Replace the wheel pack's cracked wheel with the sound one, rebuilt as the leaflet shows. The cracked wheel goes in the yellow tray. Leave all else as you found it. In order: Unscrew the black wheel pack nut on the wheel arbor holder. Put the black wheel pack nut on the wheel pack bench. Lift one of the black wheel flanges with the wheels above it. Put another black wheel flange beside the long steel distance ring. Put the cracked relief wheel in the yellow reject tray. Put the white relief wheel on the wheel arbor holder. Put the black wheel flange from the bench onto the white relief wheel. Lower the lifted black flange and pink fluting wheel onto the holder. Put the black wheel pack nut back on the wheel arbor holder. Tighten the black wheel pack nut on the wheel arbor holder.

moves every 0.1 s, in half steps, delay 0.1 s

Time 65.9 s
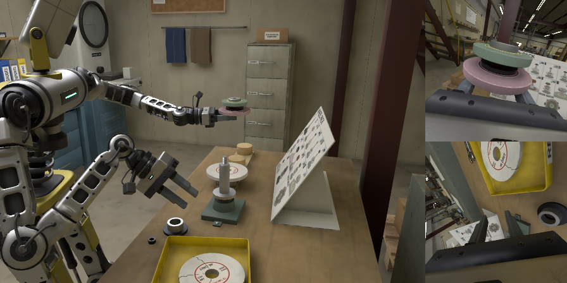C518 R487603446581559497442580515038e401611405 L525581572600496494494500400069e409570611

R502494612501472472500
R502498612501472472500
R502500612500474473500
R505504612500476473500
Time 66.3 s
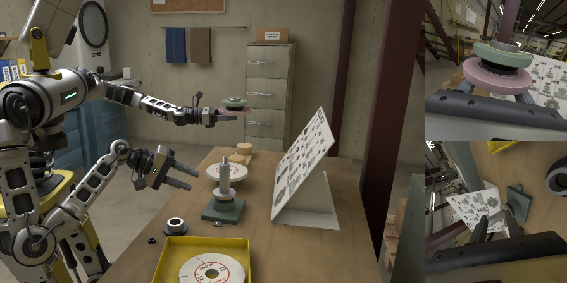C518 R488602471590541515458591505038e400614413 L525581572600496494494500400069e409570611

R508508609500476473500
R509514607501478474500
R513520605500480476500
R516526602499484477500
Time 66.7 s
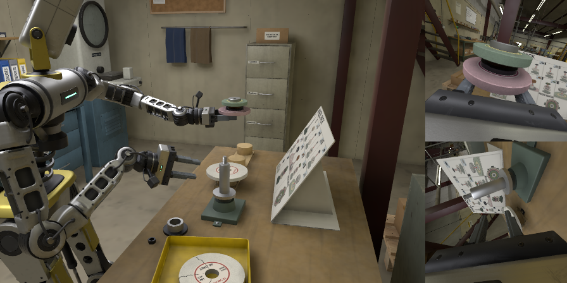C518 R490605495592523530476597500038e401616423 L525581572600496494494500400069e409570611

R517532598500486479500
R515540588500488482500
R513548573500488484500
R507554544e502500531
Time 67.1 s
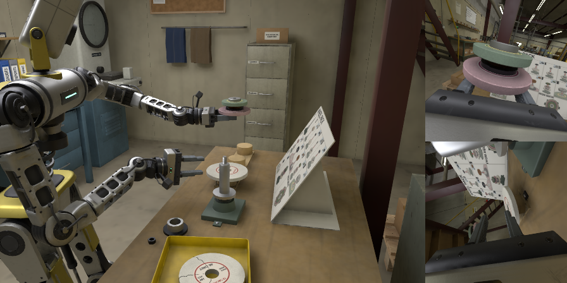C518 R493612516591509540492600497038e401617437 L525581572600496495494500400069e409570611

R502554513500498497500e507498504
R501534499e507498495
hold
hold
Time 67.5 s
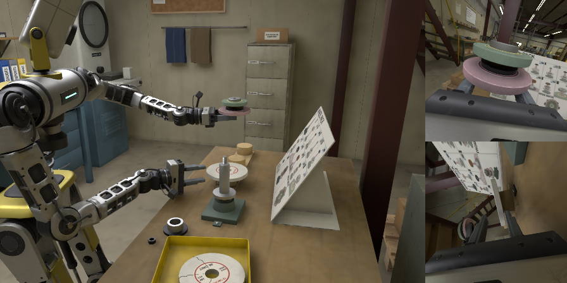C518 R494621520591506542495600497038e402617438 L525581572600496494494500400069e409570611

hold
hold
R517500507
R535502518
R544504523
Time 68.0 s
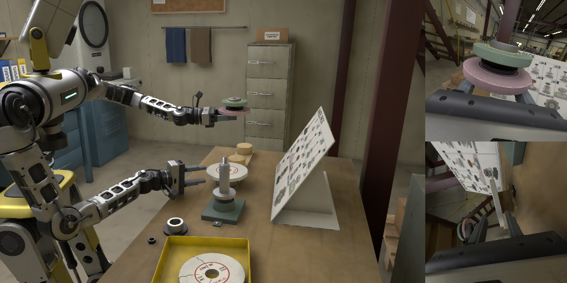C518 R497621521591506542494600497038e405616440 L525581572600496494494500400069e409570611

R541504520
R532502515
R520500510
hold
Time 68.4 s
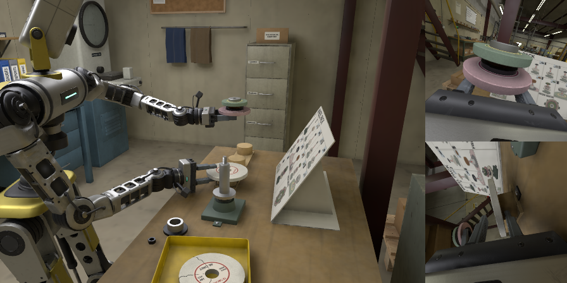C518 R505622525591506542494600497038e411613446 L525581572600496494494500400069e409570611

R501498501
R499500499
R499500499500500500462
hold
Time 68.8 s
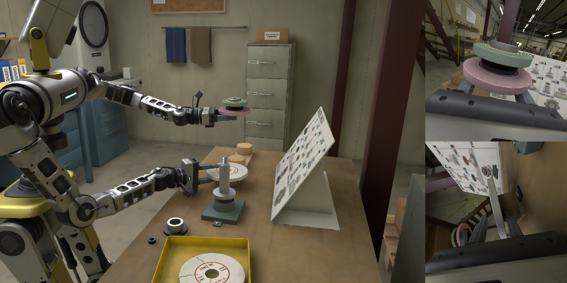C518 R506622525591506542494600497032e411613446 L525581572600496494494500400069e409570611

hold
hold
hold
hold
R499480499503500497500
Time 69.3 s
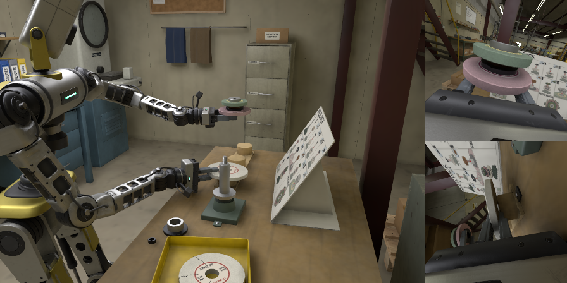C518 R506622525591507542494600497013e411613446 L525581572600496494494500400069e409570611

R499462499504500493500
R497438495504500490500
R496420489504502493500
R498408485502502494500
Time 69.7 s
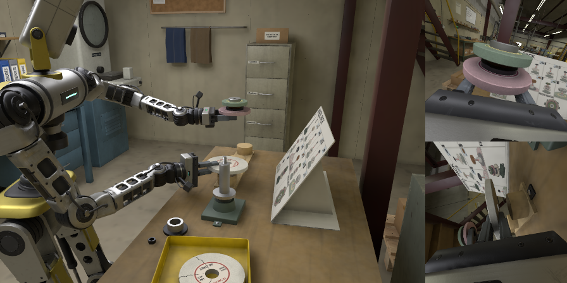C518 R505612524591503541497600499013e411613444 L525581572600496494494500400069e409570612

R497402482502502494500
R496404475502502494500
R494408468502504494500e527490473
R494422449502508494500
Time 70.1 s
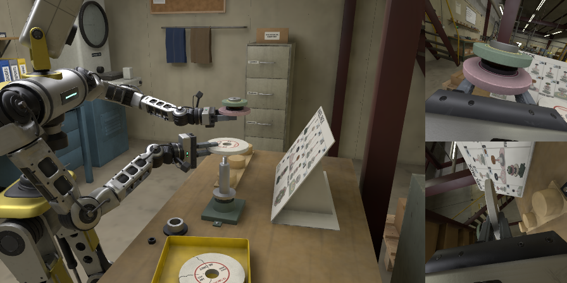C518 R505592519592502539498600499013e417611439 L525581572600496494494500400069e409570612

R492436434502508494500
R491456417501510496500
R487474409501512496500
R489490404501512496500
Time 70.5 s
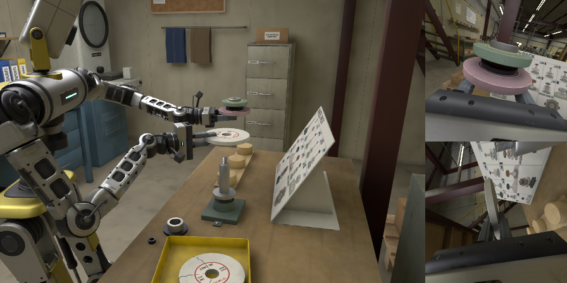C518 R503583502595500532500600500013e416612428 L525581572600496494494500400069e409570612

R489498404503512497500
R489500407503512497500
R489502416500512497500
R492512442500508497500
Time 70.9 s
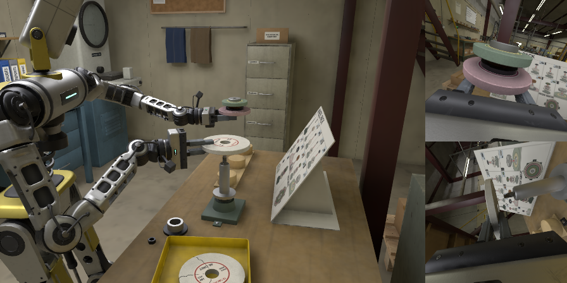C518 R501583483597500524500600500013e409612416 L525581572600496494494500400069e409570612

R495520469
R498512487
R500502494500502497500
hold
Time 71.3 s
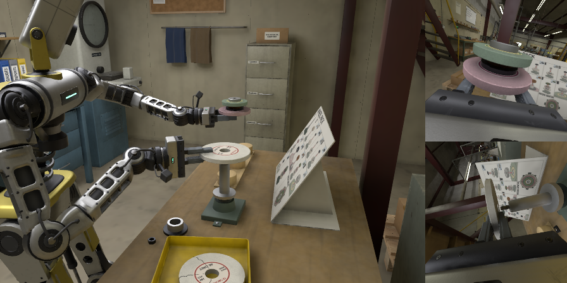C518 R501587479597500522500600500013e406613413 L525581572600496494494500400069e409570612

hold
R496512499
R494528498
R497530497
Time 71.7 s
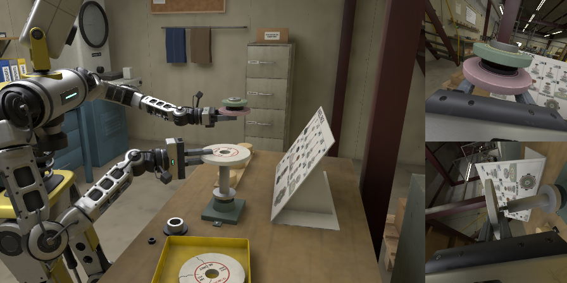C518 R500590479597500522500600500013e403614413 L525581572600496494494500400069e409570612

R499524499
R497518500
R496520499
R499534499
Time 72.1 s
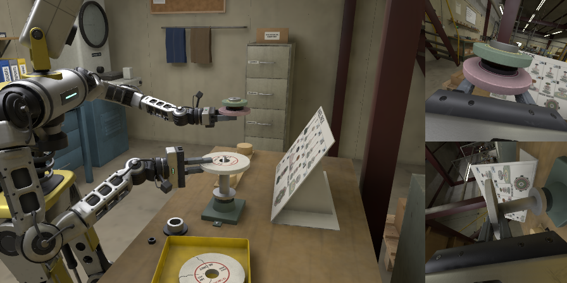C518 R500596479597500522500600500013e400615414 L525581572600496494494500400069e409570612

R499550499e478506507
R499558499
R499560499
R499556499
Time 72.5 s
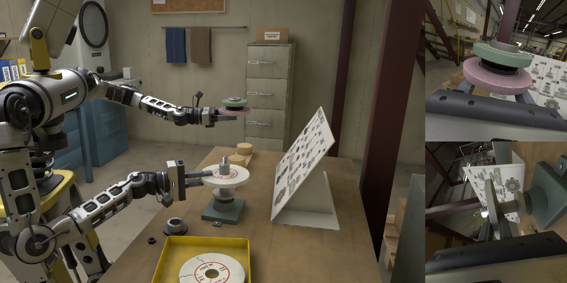C518 R500608479597499523501600500013e395616416 L525581572600496494494500400069e409570611

R497548497500502500500
R499532499
R499520499500500500523
hold
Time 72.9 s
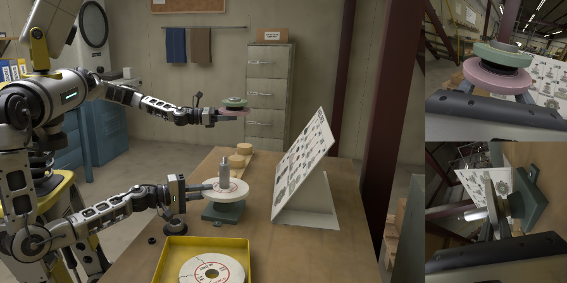C518 R501617479597500522500600500031e392617419 L525581572600496494494500400069e409570611

hold
hold
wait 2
R476498494
R454496489
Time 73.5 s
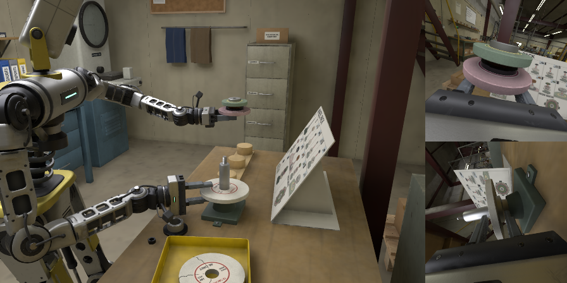C518 R500617479597500522500600500036e391617418 L525581572600496494494500400069e409570611

R444494485
R447492485497500503540
R454484486492496509540
R462478485484490515540
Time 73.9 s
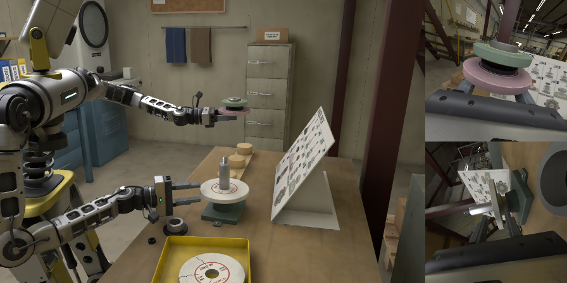C518 R488615476597503523498600498060e383616411 L525581572600496494494500400069e409570611

R468476485473486519515
R471478485466484520500
R471484485460482524500
R469488483453480525500
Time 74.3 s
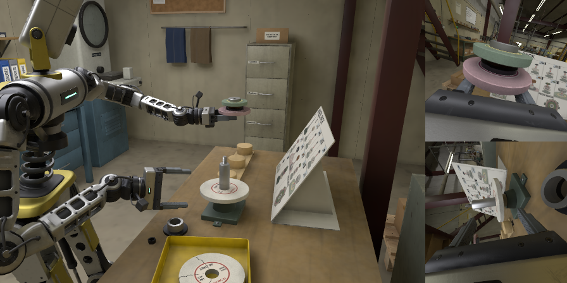C518 R482611472593522530485596476090e392607395 L525581572600496494494500400069e409570611

R468494479446480527500
R466502475444478527500
R467510474441478528500
R469516472439478529500
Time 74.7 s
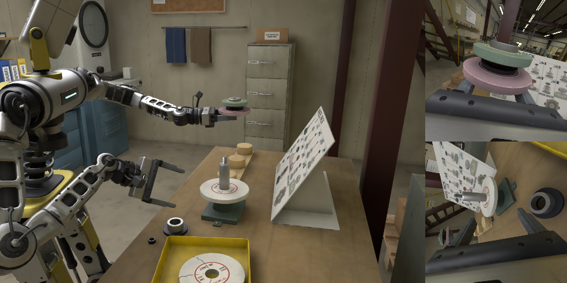C518 R475610467581552528474574438090e405597386 L525581572600496494494500400069e409570611

R471520472439476529500
R474522472442476529500
R477524472442478529500
R483526471444480530500
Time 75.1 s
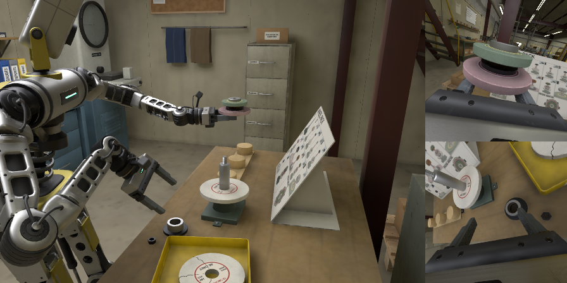C518 R469615461563577512477533408090e418592388 L525581572600496494494500400069e409570611

R494528479455484524500
R503524487470490516500
R502514494485496508500
hold
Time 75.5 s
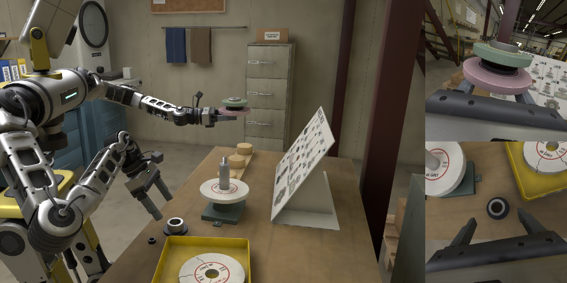C518 R468620457550586493484501401090e425590393 L525581572600496494494500400069e409570611

hold
hold
R513522498
R524544497
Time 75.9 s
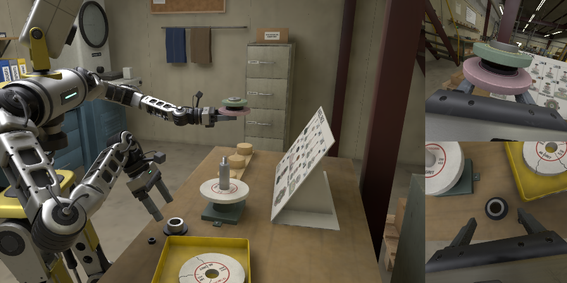C518 R469622457549587492484500401090e424591393 L525581572600496494494500400069e409570611

R527554494
R527548494
R520536496
R513522498500500500500
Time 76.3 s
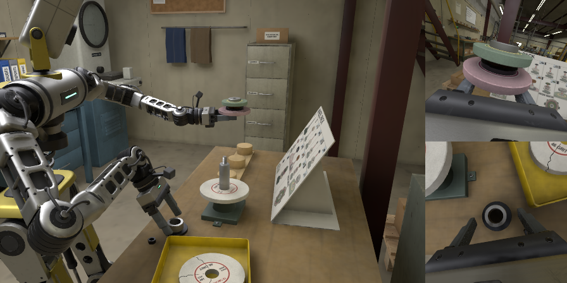C518 R474633456549587492484500401090e423592393 L525581572600496494494500400069e409570611

R504510498
hold
R499500499
R499500499500500500460
R499500499500500500460
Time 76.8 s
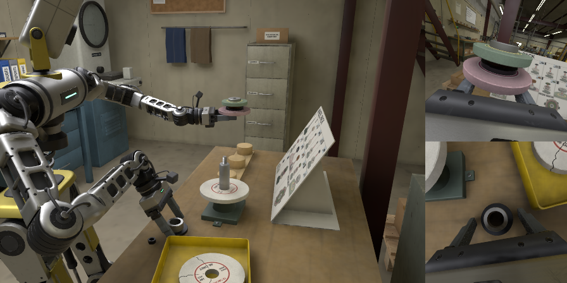C518 R475634456549587492484500401090e423592393 L525581572600496494494500400069e409570611

R500498500500500500460
R500498500500500500490
R500498500501500499490
R499498499501500499490
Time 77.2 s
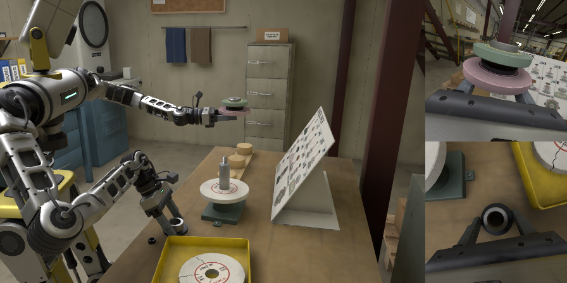C518 R475634456549587492484500401069e423592393 L525581572600496494494500400069e409570611

hold
hold
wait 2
R500484500500498500500
R500466500500496500500
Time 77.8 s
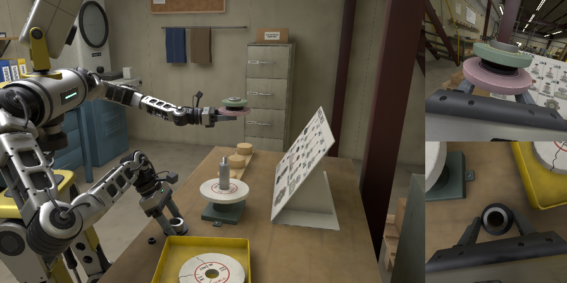C518 R475633456549587492485500401069e423592393 L525581572600496494494500400069e409570611

R503440503500494500500
R504422504500494500500
R506410505501492499500
R506406505499492499500
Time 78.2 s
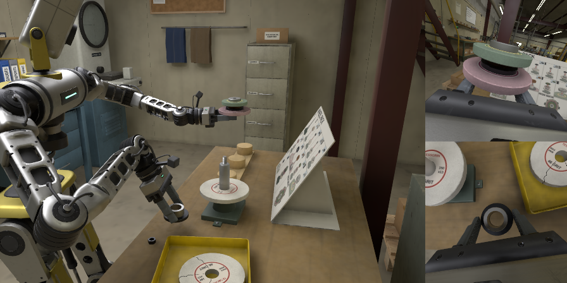C518 R476618457549587495490501401069e428587392 L525581572600496494494500400069e409570611

R506404505499492499500
R507406507500492500500
R510406509500492500500e547432501
R518408513501492499500e549406496
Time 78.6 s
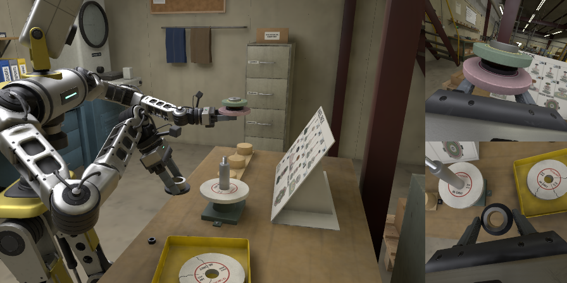C518 R478598459549587498496500400069e437577394 L525581572600496494494500400069e409570611

R531418522501492499500e546404503
R544432531500490500500e541420517
R561452540500490500500e538446536
R571470547500490500490e534474549
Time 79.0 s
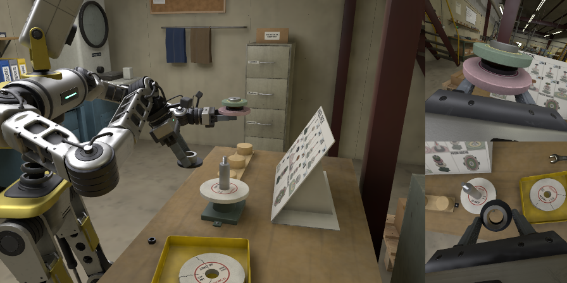C518 R488584465549587501503500400067e446560398 L525581572600496495494500400069e409570611

R574486549501490499490e528488549
R575498551500492497490
R572502548500492497500
R566506546501492499500
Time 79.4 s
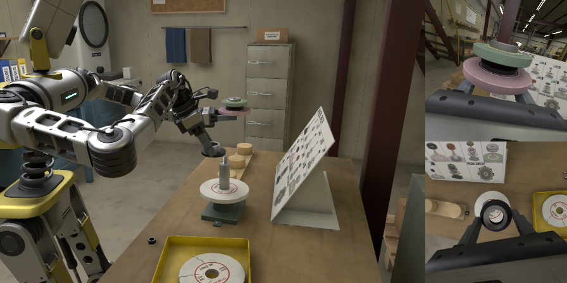C518 R505583476549587504510500400067e452557410 L525581572600496495494500400069e409570612

R544514529
R521522513
R504516504
hold
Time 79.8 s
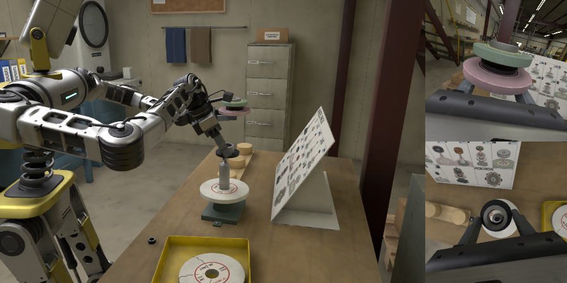C518 R511586481549587506512500401067e453558415 L525581572600496494494500400069e409570612

hold
hold
R491498498
R487500497
R487506497
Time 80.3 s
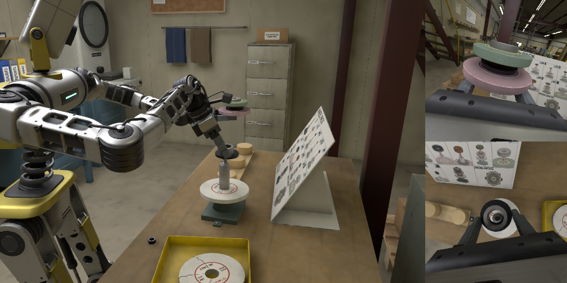C518 R510587481549587506511500401067e453558414 L525581572600496494494500400069e409570612

R487512497
R489516498
R491518498
R491514498
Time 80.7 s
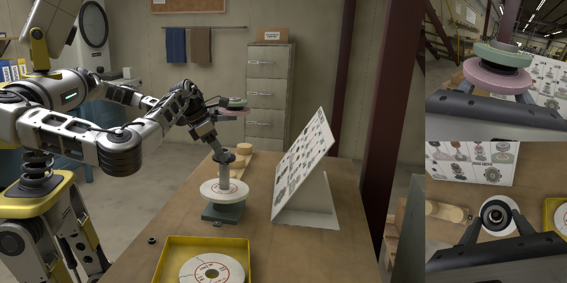C518 R508591480549587506511500401067e452561413 L525581572600496494494500400069e409570612

R491508498
R491502498
R493498499
R494496498
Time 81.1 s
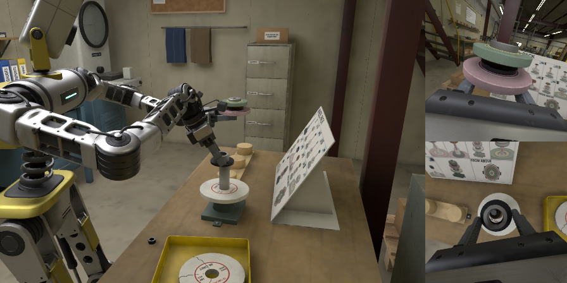C518 R507592480549587506511500401067e452562412 L525581572600496494494500400069e409570612

R496496499
hold
hold
R501496501
R507496501
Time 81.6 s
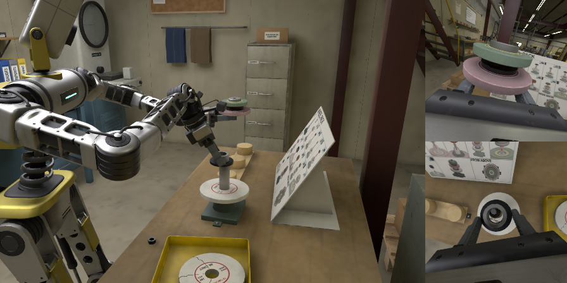C518 R507592480549587506511500401067e452562412 L525581572600496494494500400069e409570612

R507496501
R507496501500500497500
hold
hold
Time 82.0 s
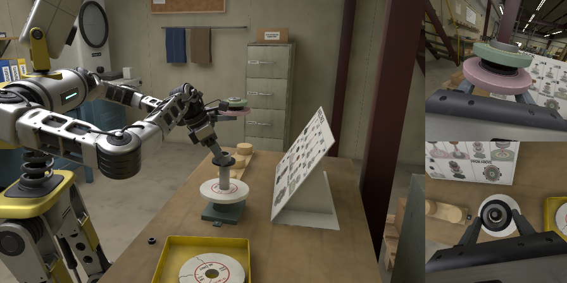C518 R509592480550587506511500401067e452561413 L525581572600496494494500400069e409570612

hold
R500498500
R501500501
R500502500
R499504499
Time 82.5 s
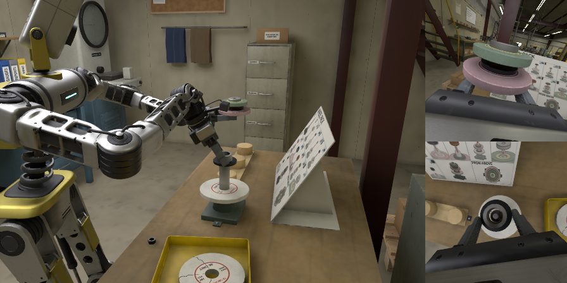C518 R509593481550587506512500401067e452562414 L525581572600496494494500400069e409570612

R499506499
R499506499
R499508499
R499510499
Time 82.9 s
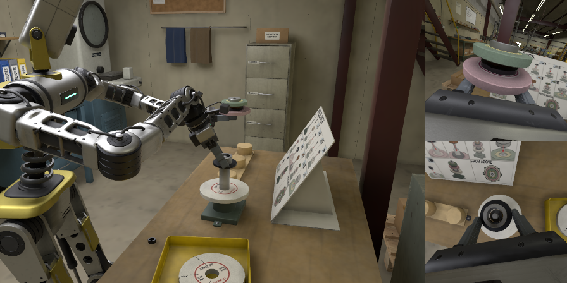C518 R509594480550587506511500401067e452562413 L525581572600496494494500400069e409570612

R500510500
R500506500
R500508500
R501510499
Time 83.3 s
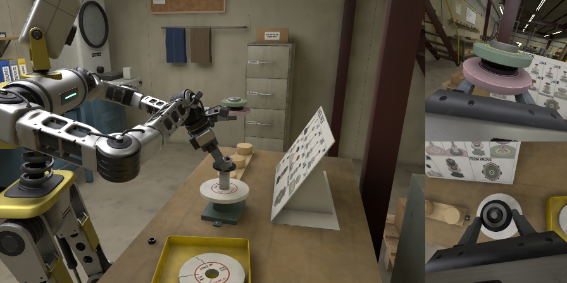C518 R509597480549587506511500401067e452564413 L525581572600496494494500400069e409570612

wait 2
R500498500
hold
R500500500
R500516500
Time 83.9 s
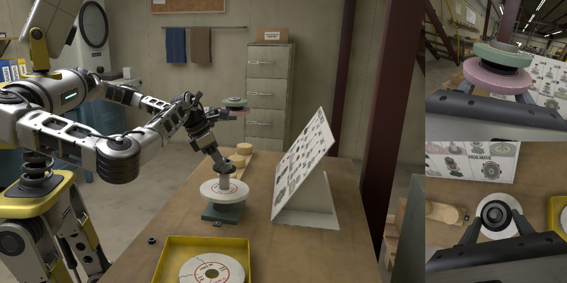C518 R509598480549587506511500401067e451564413 L525581572600496494494500400069e409570612

R500532500
R500542500
R500544500
R500542500
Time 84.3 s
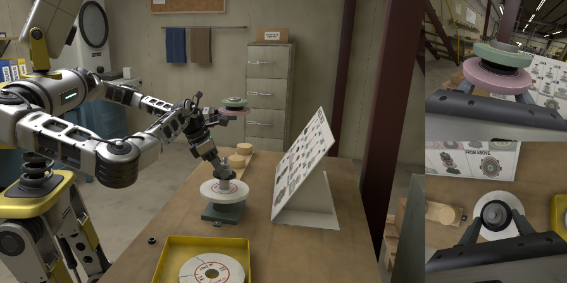C518 R509605480550587506511500401067e450568413 L525581572600496494494500400069e409570612

R500534500
R500522500
R500516500500500500521
R500508500
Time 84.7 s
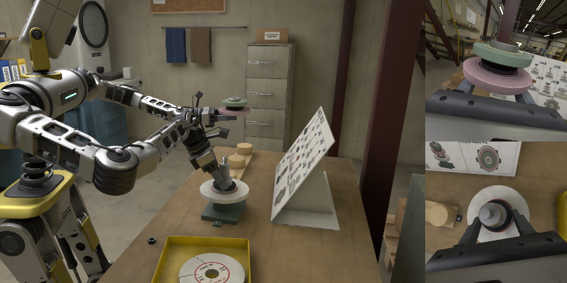C518 R509612480550587506511500401067e449571413 L525581572600496494494500400069e409570612

hold
hold
hold
hold
R484474497 L494494473500504497500
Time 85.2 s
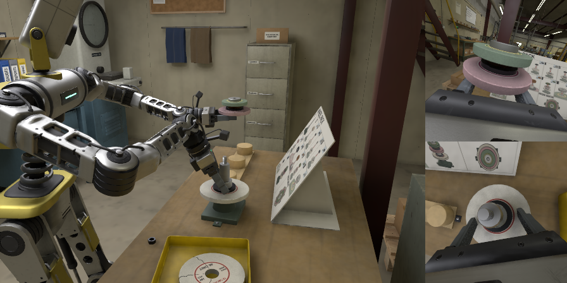C518 R509613481550587506512500401088e449571413 L525581572600496494494500400069e409570612

R467446495 L491494444500506497500
R454420494 L485494414500510497500
R446412489500498500460 L483492399500512497500e527516481
R436420475496486496460 L482494391501514499500
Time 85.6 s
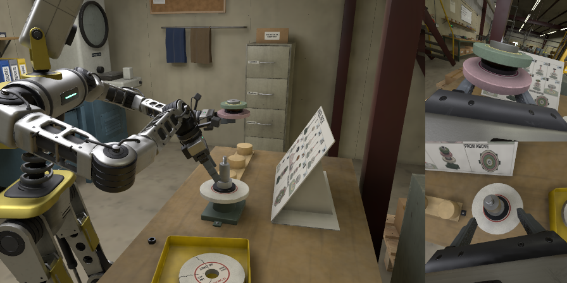C518 R500598479550586506512500401076e450566409 L523581556599496488488499401069e413573608

R428438458491476492460 L482494391501514499500
R423466437488474495484 L482496391500514497500
R422492423486474501500 L481494389500514497500
R421508417483476507500 L481494389499514499500
